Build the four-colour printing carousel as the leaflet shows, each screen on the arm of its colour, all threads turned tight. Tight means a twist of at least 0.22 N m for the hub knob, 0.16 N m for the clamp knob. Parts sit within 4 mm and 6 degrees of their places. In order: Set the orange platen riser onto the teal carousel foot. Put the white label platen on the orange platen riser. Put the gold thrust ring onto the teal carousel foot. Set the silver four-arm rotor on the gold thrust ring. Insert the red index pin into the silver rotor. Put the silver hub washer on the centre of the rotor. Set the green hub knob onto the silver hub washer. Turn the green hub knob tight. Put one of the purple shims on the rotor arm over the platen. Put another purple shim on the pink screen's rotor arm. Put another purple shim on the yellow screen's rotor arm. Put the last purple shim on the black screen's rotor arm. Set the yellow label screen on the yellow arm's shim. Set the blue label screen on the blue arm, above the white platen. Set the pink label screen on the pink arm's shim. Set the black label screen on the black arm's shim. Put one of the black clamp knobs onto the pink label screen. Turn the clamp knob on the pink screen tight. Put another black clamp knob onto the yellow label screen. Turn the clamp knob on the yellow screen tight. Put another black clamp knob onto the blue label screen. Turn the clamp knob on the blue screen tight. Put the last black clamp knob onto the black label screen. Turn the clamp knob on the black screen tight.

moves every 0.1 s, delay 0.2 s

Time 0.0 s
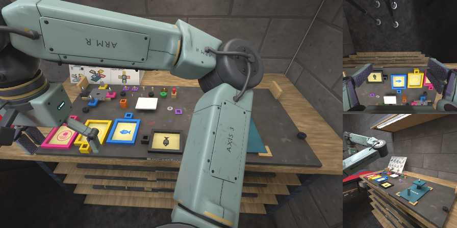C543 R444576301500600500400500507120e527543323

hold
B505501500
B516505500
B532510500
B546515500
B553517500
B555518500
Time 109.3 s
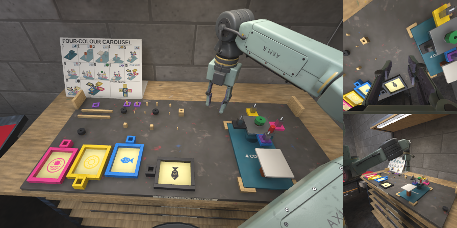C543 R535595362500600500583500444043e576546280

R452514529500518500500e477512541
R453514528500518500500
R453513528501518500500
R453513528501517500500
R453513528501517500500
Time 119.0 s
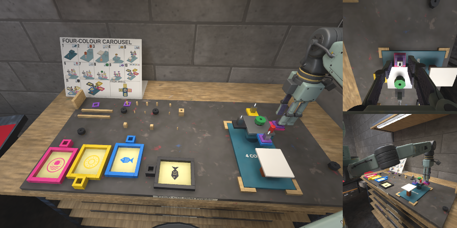C543 R597601353500600500495500400039e584554265

R500487500
hold
R500500500
hold
hold
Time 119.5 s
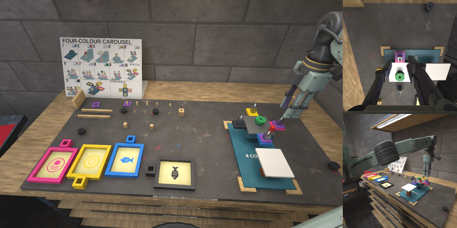C543 R597594353500600500495500400039e582551266

B499504500
B499512500
B499522500
B500530500
B500535500
B500537500
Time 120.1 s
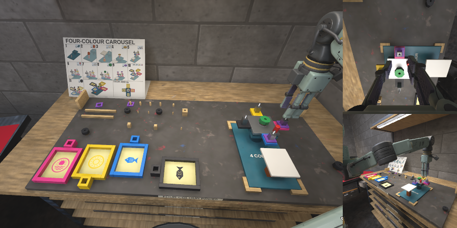C543 R597594353500600500495500400039e584551266

B499537500
B499533500
B499527500
B500519500
B500509500
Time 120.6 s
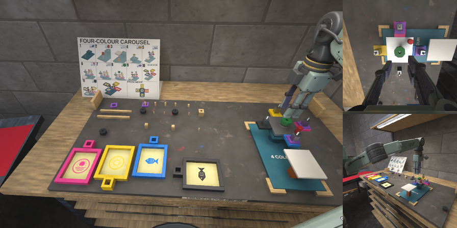C543 R597593353500600500495500400039e584551266

hold
hold
hold
hold
hold
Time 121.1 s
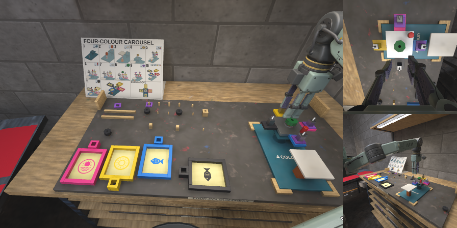C543 R597594353500600500495500400039e582551266

hold
R486497506500496500500
R471494513500491500500
R457494520500485500500
R452497521500483500500
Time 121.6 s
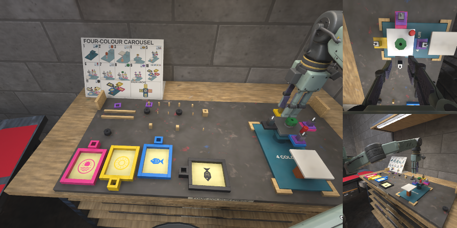C543 R593593355500600500498500400039e582551266

R449502522500482500500
R450506522500482500503
R449510523500482500500
R449512523500482500500
R449513523500482500500
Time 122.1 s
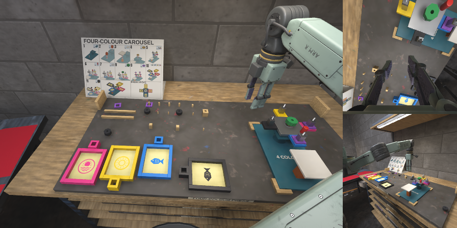C543 R569593366500600500528500404042e579549276

R450513522500482501500
R450513522500482501500
R450512522500482500500
R450512522501482500500
R449512522501482501500
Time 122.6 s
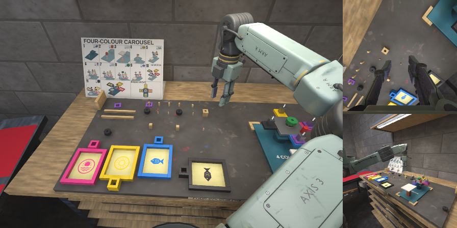C543 R542600377500600499558499418042e572552292

R450513522500482501500
R450512522500482500503
R449512523501481500500
R450512522501482500500
R449513523500482500500
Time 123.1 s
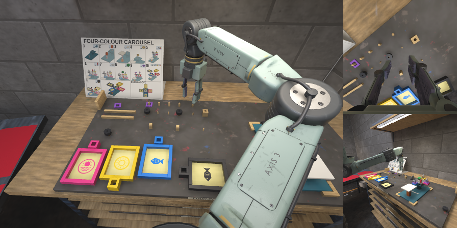C543 R516606389500600499581500441044e560556308

R450513523500482500500
R450513522501482500500
R451513522501482500500
R450515522501482500500
R454519520501483500500
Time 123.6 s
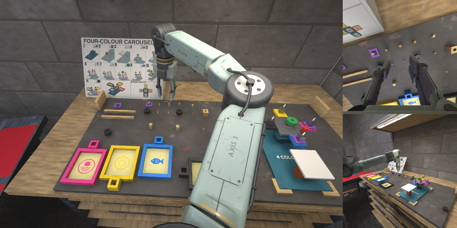C543 R490613400500600499595499470045e540561323

R464524516501486501500
R477524511500490501500
R490516506
R497507502501498500500
hold
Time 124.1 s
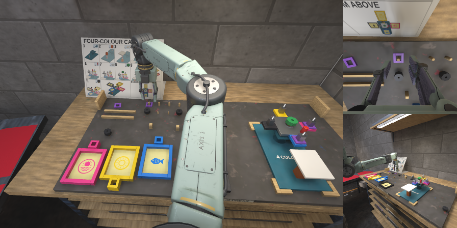C543 R472623409500600499600500495045e520567332

hold
R499510500
R499520500
R500522500
R501515500
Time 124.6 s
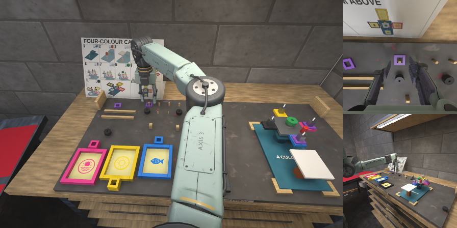C543 R471627409500600500600500495045e520569333

R500507500
R500503500
hold
R500500500500500500460
R500500500500500500460
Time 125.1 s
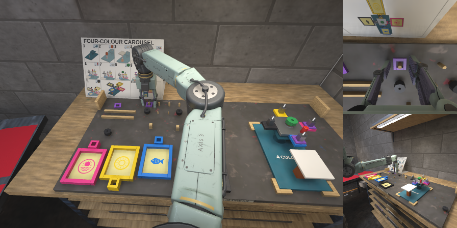C543 R472632409500600500600500495045e521572333

R500500500500500500460
R500500500500500500461
hold
hold
hold
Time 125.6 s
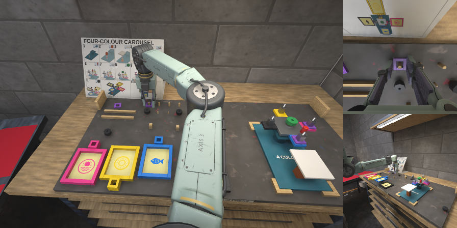C543 R472632409500600500600500495031e521572333

hold
R500491500
R502480499
R509470497
R520468494
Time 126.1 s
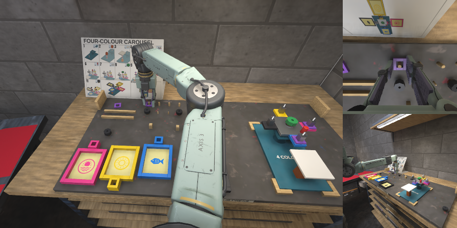C543 R472630409500600500600500495031e521572333

R536474490
R548482487
R555487485
R555488485e541495480
R555488485e538496479
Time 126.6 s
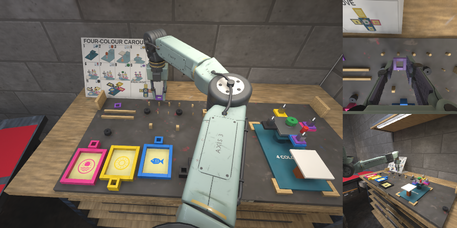C543 R488617404500600501600500495031e532564328

R555488485e536496477
R555487484e534495476
R556487484
R555487485
R554488485
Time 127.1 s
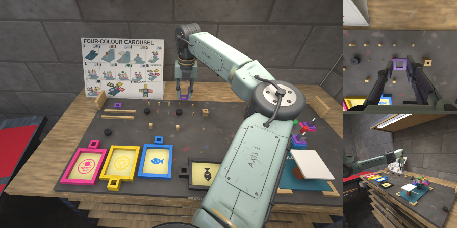C543 R516611396500600500600500495031e553562316

R555488484
R555487484
R554488485
R554488485
R554488485
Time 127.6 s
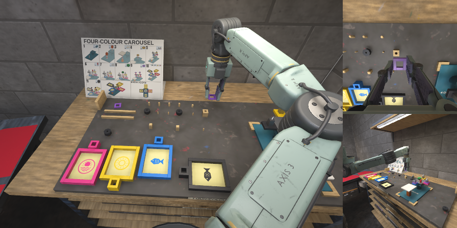C543 R545604388500600500600500495031e566559303

R555487485
R554487485
R555487485
R555488485
R554489485
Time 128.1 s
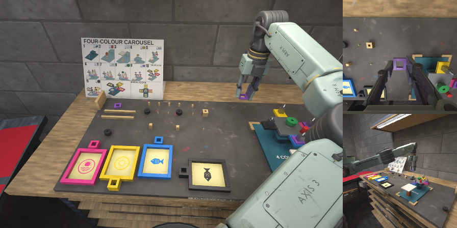C543 R573598380500600500600500495031e573557293

R556490484
R553494485
R545503487
R534510491
R518510496
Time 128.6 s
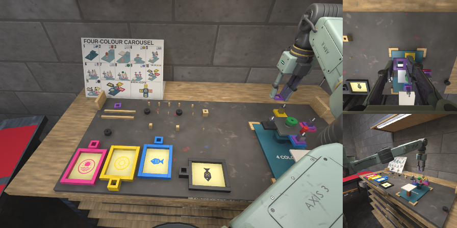C543 R601593372499600500600501495031e575556289

R506504499
R500500500
hold
R500501500500501500500
R499505500
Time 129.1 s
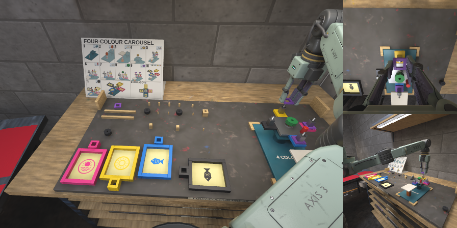C543 R607596371500600500600500495031e575557289

R499509500500500500500
R500512500
R501513500
R500513500
R499513500
